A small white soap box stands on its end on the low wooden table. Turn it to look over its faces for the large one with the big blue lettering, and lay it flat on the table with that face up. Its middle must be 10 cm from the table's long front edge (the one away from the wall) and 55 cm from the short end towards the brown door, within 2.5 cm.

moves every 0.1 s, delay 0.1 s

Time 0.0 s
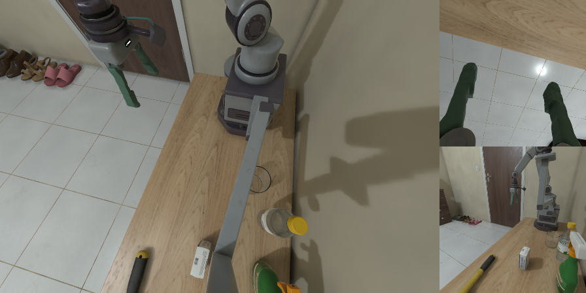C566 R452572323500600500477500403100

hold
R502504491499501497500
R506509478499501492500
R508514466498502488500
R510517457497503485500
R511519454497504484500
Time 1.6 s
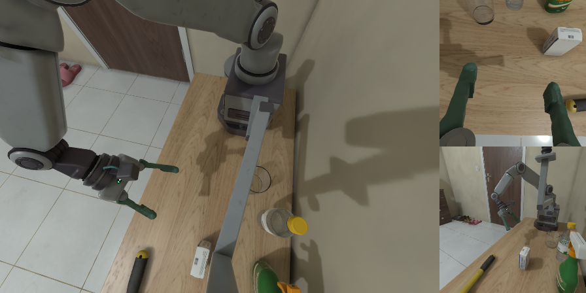C566 R467598259563575481461509408100

R509517454492503490500
R508516458492503491500
R507514464492502493500
R506512469493502495500
R504509474493501496500
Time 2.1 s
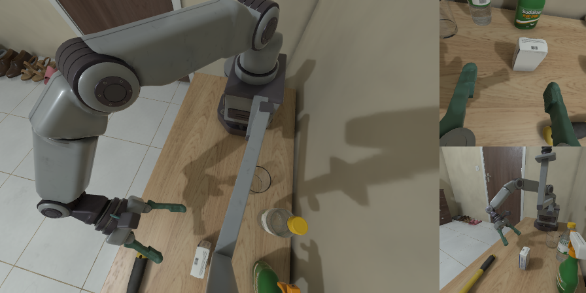C566 R472606236574560470459504409100

R503506483495501498500
R501503493497501499500
hold
R499500500500500500500
hold
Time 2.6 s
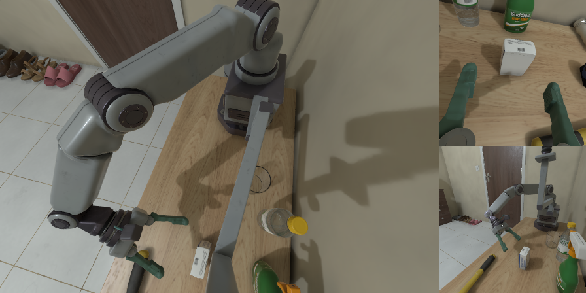C566 R473608230576556466459500409100

hold
R501501499
R509504495498500497500
R518508491497500493500
R523511488496500491500
R524512486495501490500
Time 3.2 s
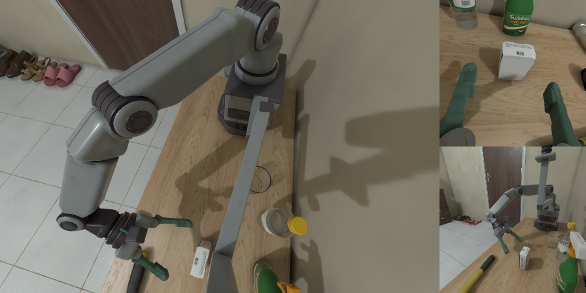C566 R477610228578551465459500409100

R522510487496501491500
R520509490497500493500
R516508492498500495500
R512506494498501497500
R507503497
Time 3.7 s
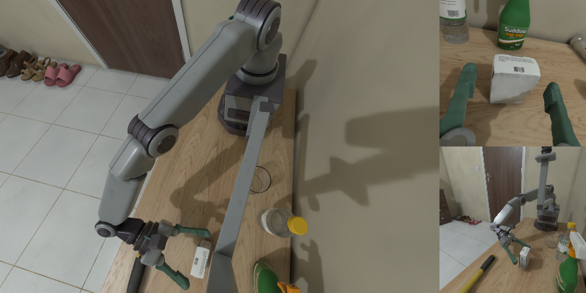C566 R488615222585537462459500409100

R502501499500500500500
hold
R500500500500500500462
hold
hold
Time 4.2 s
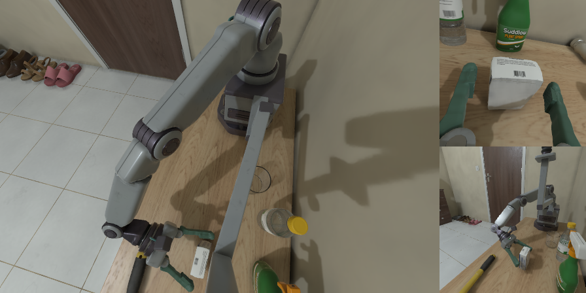C566 R490616221585536461458500409100

hold
hold
hold
hold
R499500500500500500495
hold
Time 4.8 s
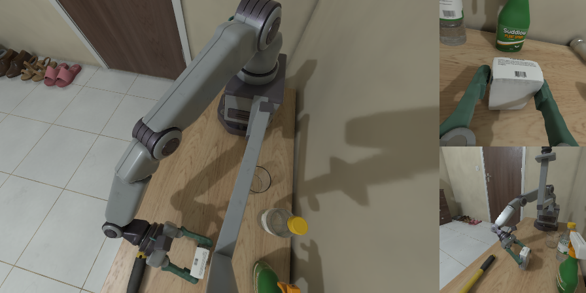C566 R490616221585536461458500409066

hold
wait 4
R499493507502501498500
R496486515504503496500
R493485521505505495500
R492489527505505495500
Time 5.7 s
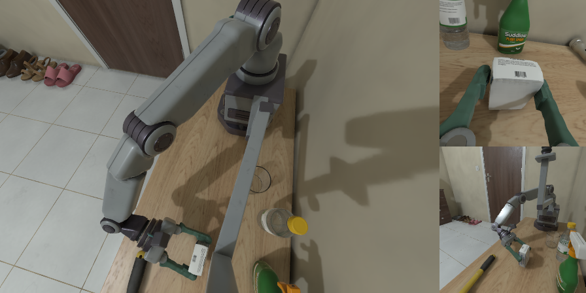C566 R489613224585534460456504410065

R491491532504506496500
R490492536503507496500
R488493540502509496500
R487495543502510497500
R486495546502511497500
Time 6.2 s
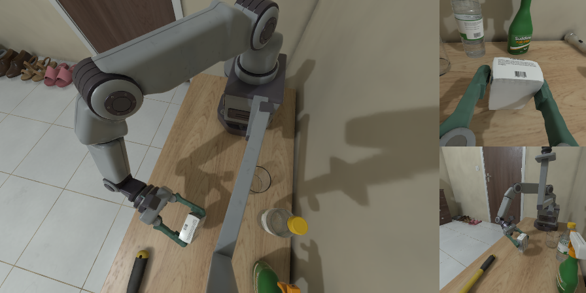C566 R483609242581530449444513418065

R485496547501512498500
R485498547500513499500
R485498547500514500500
R485499547500515501500
R485500547500515501500
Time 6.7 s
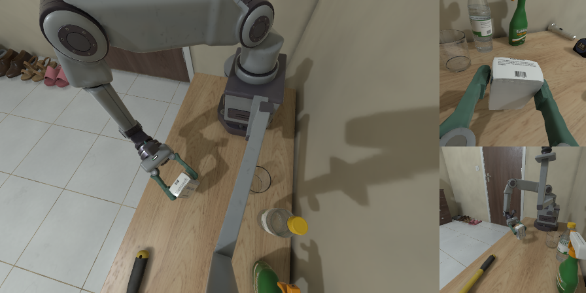C566 R475607268566529431425516435065

R485501547499515502500
R484501547499516504500
R484502546500516505500
R485504543500515505500
R486505539500513506500
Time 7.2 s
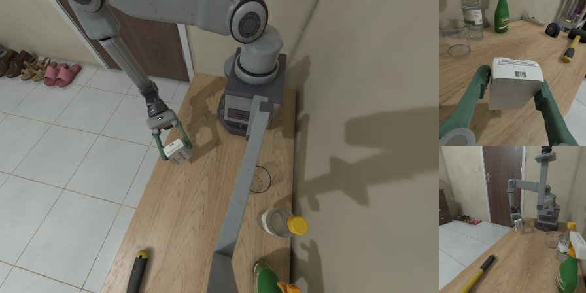C566 R467607294540531414408510461065

R488506535501511506500
R490508529501510505500
R492509523501508504500
R495506513501504503500
hold
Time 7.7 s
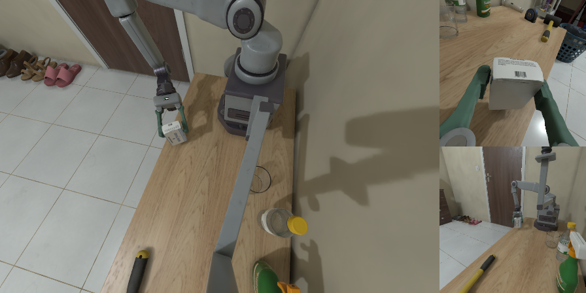C566 R461610312518535408402501481065

hold
R500500500
R500502500
R500507500
R500512500
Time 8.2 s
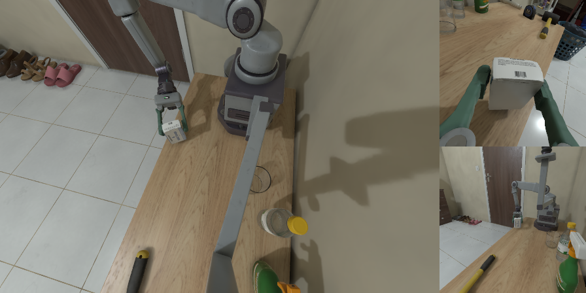C566 R460612313517536408402500482065

R500513500
R500510500500500500535
R500506500
R500502500
hold
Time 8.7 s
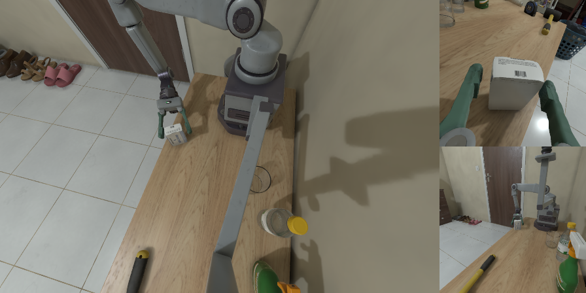C566 R460617313517535408402500482096

hold
hold
R500500500506499500500
R500501500513499500500
R500502500517498500500
R501502500518498501500
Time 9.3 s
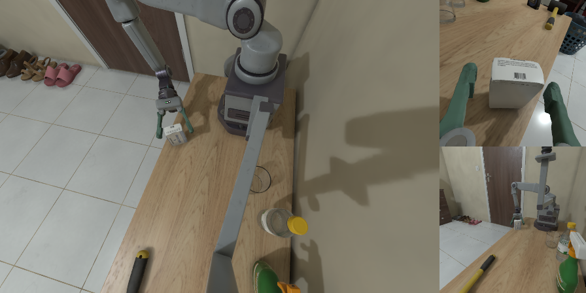C566 R460617312518544412402502481100

R501502500518497502500
R500501500517497502500
R500501501517497503500
R500501501517496503500
R500501500517496503500
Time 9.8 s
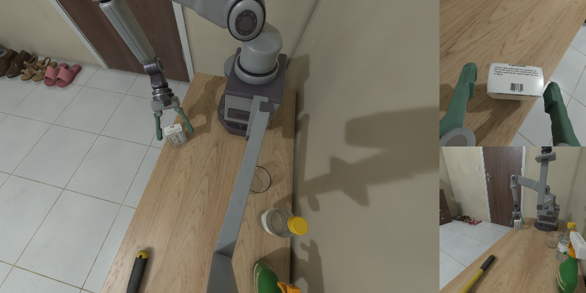C566 R461618313520571432403506478100

R500501500517496504500
R500501501517496505500
R500501501517496505500
R500501500517496505500
R500501500517496505500
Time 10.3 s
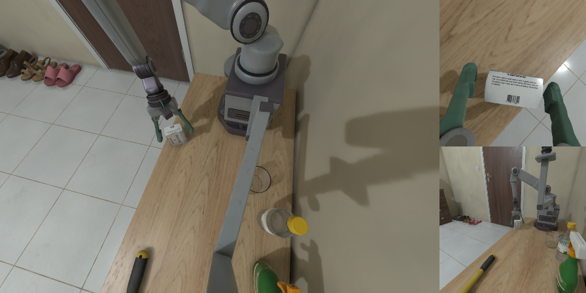C566 R461619313517590460404506472100

R500501501517496506500
R500500501516497506500
R499500500516497506500
R499500500516496507500
R499500500516496507500
